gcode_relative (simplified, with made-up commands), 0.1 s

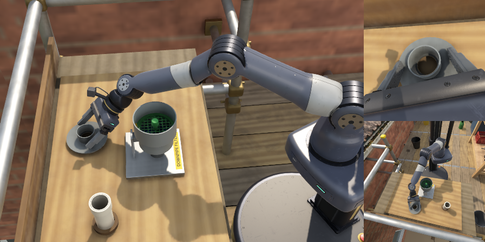R 691 -457 44, 75 -8 -66, -11 -99 0, 92. Base. Camera 854 437 1098, -33 -56 -76, -86 50 0

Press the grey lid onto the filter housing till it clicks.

G91 G1 X0.0 Y-0.1 Z-0.3 A0.0 B0.0 C0.0 S51.8
